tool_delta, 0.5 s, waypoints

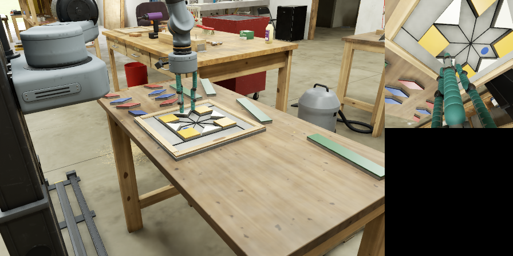R -43 402 1035, 0 100 0, 52 0 -86, 39. Base. Camera 451, -2 43 90, 100 4 0

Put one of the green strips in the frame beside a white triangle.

R683574486500500482535
